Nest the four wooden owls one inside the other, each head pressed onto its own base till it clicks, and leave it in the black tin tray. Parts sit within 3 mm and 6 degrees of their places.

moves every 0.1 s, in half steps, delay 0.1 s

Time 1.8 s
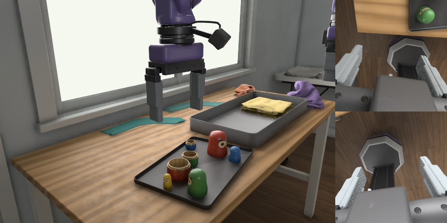C518 R613535424500600500577500564094e695462428 L503540370500600500577500564094e561445324

hold
B502500495
B507500482
L500500503 B514500464
R502502504 B521499447
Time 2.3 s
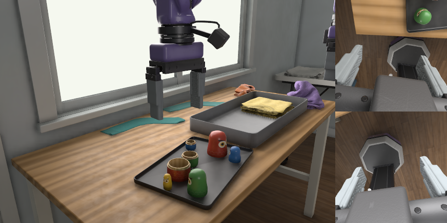C518 R615535425500600500579500562094e696462428 L504540375500600500579500562094e560445326

L501502508 B526499435
B528498430
L502500504 B528498431
B526498436
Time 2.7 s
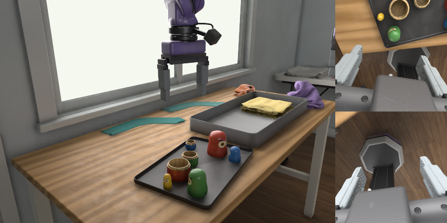C518 R628535438500600500589500546094e708462425 L510541409500600500589500546094e557445348

B521499448
B515499463
R499498497 L498498495 B508500481
hold
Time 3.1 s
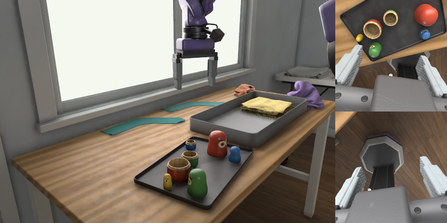C518 R640535445500600500594500534094e718462421 L519541433500600500594500534094e557445369

R497498497 L496498492
hold
hold
hold
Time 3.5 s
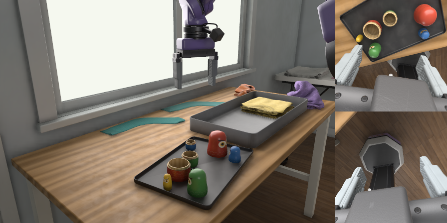C518 R639535445500600500594500534094e718462421 L518540432500600500594500534094e557445370

hold
hold
hold
L493508489500504500460
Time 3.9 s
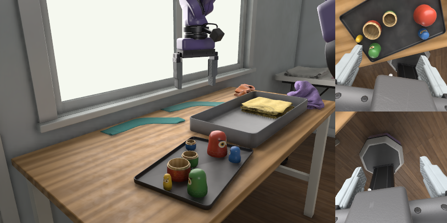C518 R640535445500600500594500534094e718462421 L518540433500600500594500534094e557445370

L484518479500508500460
L473538463500512500460
L465558451500512500479
L459580443500512500500
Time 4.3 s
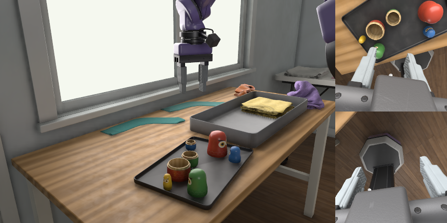C518 R640535445500600500594500534094e718462421 L515545429500600500596500529038e554445369

L456594439500512500500
L456604439500512500500
L457606442500512500500
L457608442500510500500
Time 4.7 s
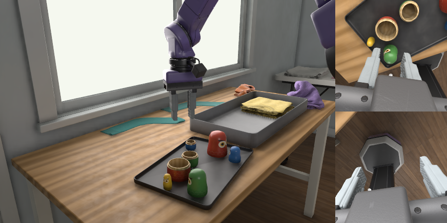C518 R640535445500600500594500534094e718462421 L508562418501600500598499521037e545448369

L459606443499510502500
L460598445501512503500
L467586452501512503500
L473564463502512501500
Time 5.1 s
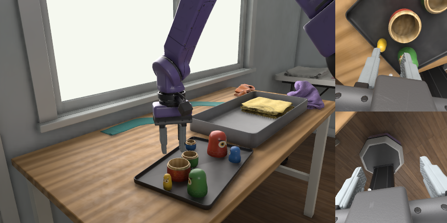C518 R640535445500600500594500534094e718462421 L500581408500600500599500514037e533455372

L481542472500510500500
L490520486500508500500
L496508494
hold
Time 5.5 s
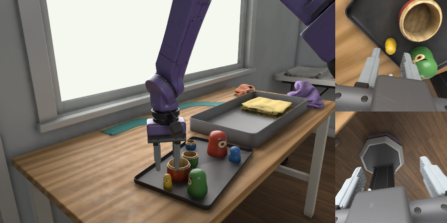C518 R639535445500600500594500534094e718462421 L497588403501600500600499508037e526461372

hold
hold
L501508498
L501518498
L501532498
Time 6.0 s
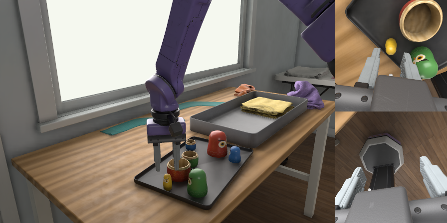C518 R640535445500600500594500534094e718462421 L497589403500600500600500508037e526461372

L500538500
L500534500
L500524500
L500512500
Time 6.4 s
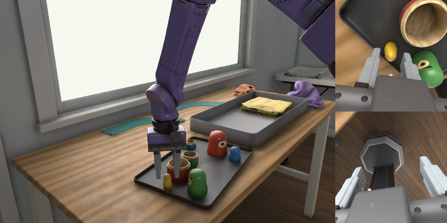C518 R640535445500600500594500534094e718462421 L497595403500600500600500508037e524465374

hold
L500500500
hold
L500500500500500500463
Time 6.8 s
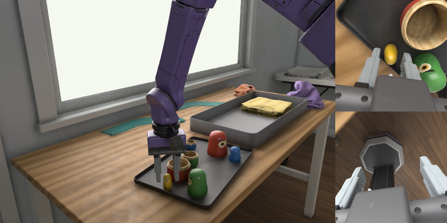C518 R640535445500600500594500534094e718462421 L497596403500600500600500508037e523466375

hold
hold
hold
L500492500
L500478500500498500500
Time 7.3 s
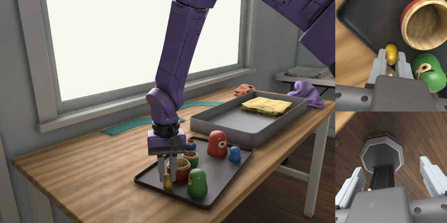C518 R640535445500600500594500534094e718462421 L497596403500600500600500508019e523466375

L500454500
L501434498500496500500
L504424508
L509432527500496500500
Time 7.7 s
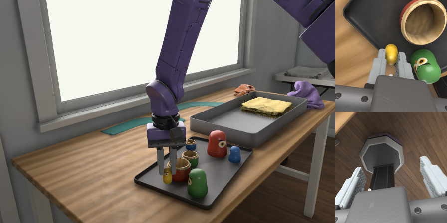C518 R639535445500600500594500534094e718462421 L497590403500600500600500509020e526462372

L520450556
L530472588
L538490612500498500500
L543502622500496500500
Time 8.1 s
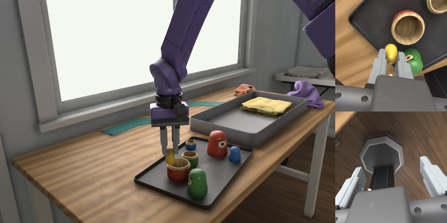C518 R640535445500600500594500534094e718462421 L500579411500600500599500511019e532457373

L544510625
L545514623500496500500
L545518623
L545520623
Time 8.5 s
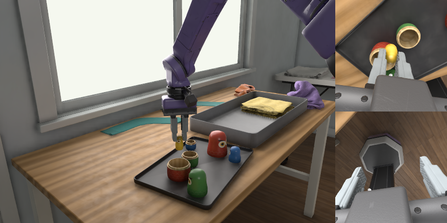C518 R640535445500600500594500534094e718462421 L508581433500600500599500513019e538464385

L542520618503498499500
L537520607503496499500
L530516588
L521512565502496501500
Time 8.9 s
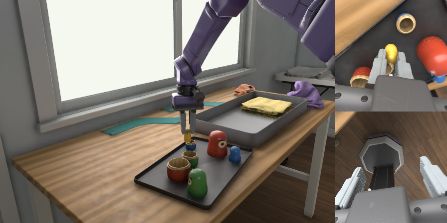C518 R640535445500600500594500534094e718462421 L515584455501600499599500515019e543476396

L513508541
L506504519
hold
hold
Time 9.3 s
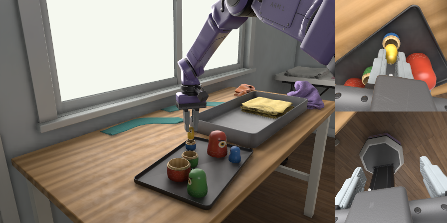C518 R640535445500600500594500534094e718462421 L518586464500600500599500517019e545484400

hold
hold
L500512500
L499524502
L499536502
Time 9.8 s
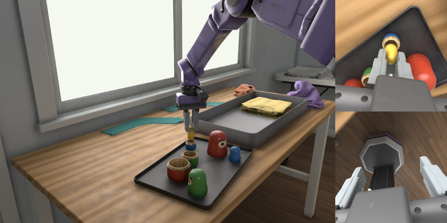C518 R640535445500600500594500534094e718462421 L518587464500600500599500517019e544484400

L499538502
L500536500
L500528500
L500516500
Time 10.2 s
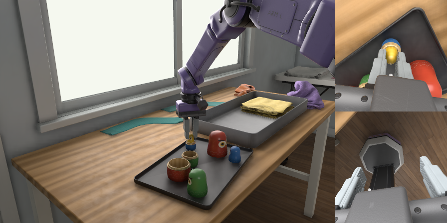C518 R640535445500600500594500534094e718462421 L518594464500600500599500517019e544490402

hold
hold
hold
L501502498500500500517
hold
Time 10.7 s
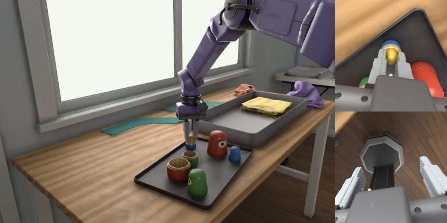C518 R640535445500600500594500534094e718462421 L518595464500600500599500517019e544490402

L500500500
hold
L500496500
L500488500
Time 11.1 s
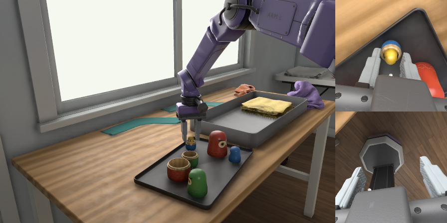C518 R640535445500600500594500534094e718462421 L518595464500600500599500517036e544490402

L500474500
L500454500
L503438497
L521432484
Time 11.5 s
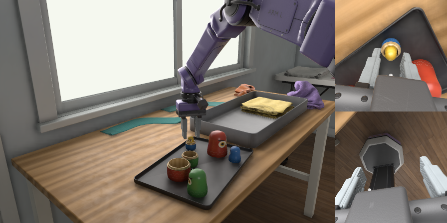C518 R640535445500600500594500534094e718462421 L518591464500600500599500517036e544487401

L541436468500500500515e535424479
L564446453
L579456441
L590472435
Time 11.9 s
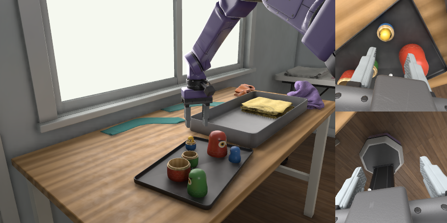C518 R639535445500600500594500534094e718462421 L524580460500600501599500517051e549474397

L593486432
L591506431
L587524436498500499500
L570542447
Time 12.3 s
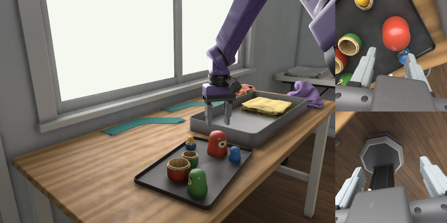C518 R640535445500600500594500534094e718462421 L541576448500600501599500517051e559462391

L550554463
L527552478
L514542490
L505524498
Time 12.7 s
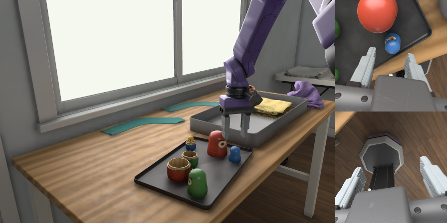C518 R640535445500600500594500534094e718462421 L551586440500600500599500517051e564463393

hold
hold
hold
hold
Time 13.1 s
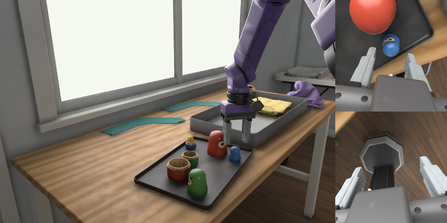C518 R640535445500600500594500534094e718462421 L552588440500600500599500517051e564464393

L498510499
L500524500
L500540500
L499546502
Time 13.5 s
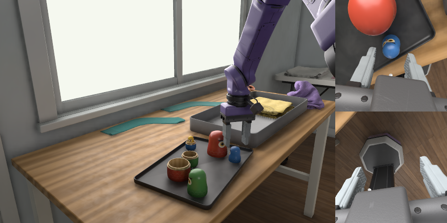C518 R640535445500600500594500534094e718462421 L552590440500600500599500517051e564465394

L499542502
L500530500
hold
hold
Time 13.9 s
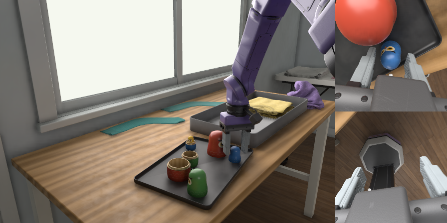C518 R640535445500600500594500534094e718462421 L552597440500600500599500517051e563471397

L500500500
L499500502500500500460
L499500502500500500460
L500500500500500500460
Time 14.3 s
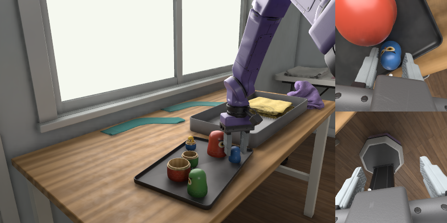C518 R640535445500600500594500534094e718462421 L552598440500600500599500517031e563471398

L500500500500500500490
L500498500500500500490
L500486500500500500490
L498470499
L500444500
L501424498
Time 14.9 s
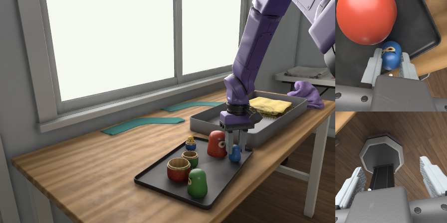C518 R640535445500600500594500534094e718462421 L552595441500600500599500517031e563469397

L497406501
L489400507
L463412525
L437434545
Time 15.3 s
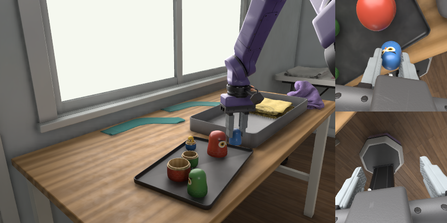C518 R640535445500600500594500534094e718462421 L551580441500600501599500517031e565460389

L413466562
L402492571
L401514573
L404528569
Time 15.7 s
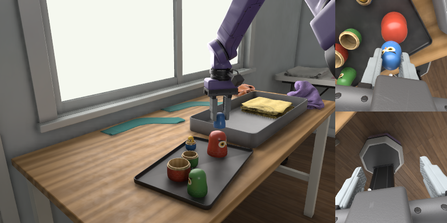C518 R640535445500600500594500534094e718462421 L535572452501600500599499517031e554464392

L417542559
L432548547
L454548532
L473538520
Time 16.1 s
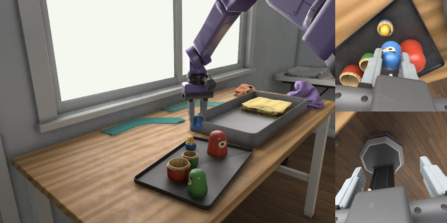C518 R640535445500600500594500534094e718462421 L522578461501600499599500517031e547475397

L488524509
L497510503
hold
hold
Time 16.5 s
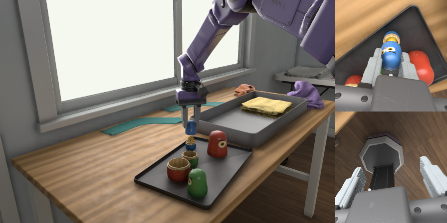C518 R640535445500600500594500534094e718462421 L518583464500600500599500517031e545482399

hold
L502514501
L501528503
L502538501
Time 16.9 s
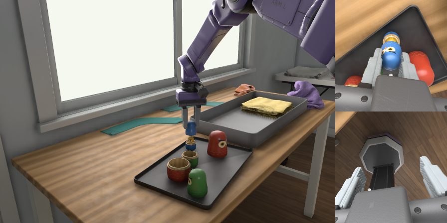C518 R640535445500600500594500534094e718462421 L518584464500600500599500517031e545482399

L499538502
L500534500
L500528500
L500524500
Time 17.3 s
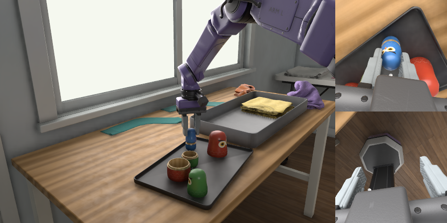C518 R640535445500600500594500534094e718462421 L518591464500600500599500517031e544487401

L500526500
L500532500
L500534500
L501532498
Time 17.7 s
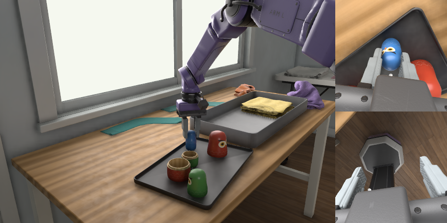C518 R640535445500600500594500534094e718462421 L518592464500600501599500517031e544489401

hold
L499522497
L499510497
L499494497
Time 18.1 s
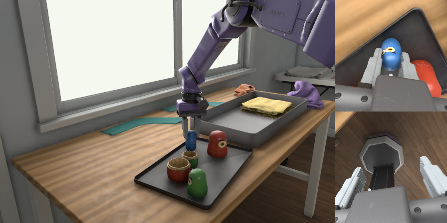C518 R640535445500600500594500534094e718462421 L518592464500600501599500517031e544489401

L501480498
L501468498
L501464498
L501476498
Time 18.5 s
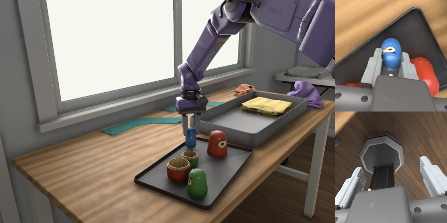C518 R639535445500600500594500534094e718462421 L518589464500600500599500517031e544486401

L500490500
hold
hold
hold
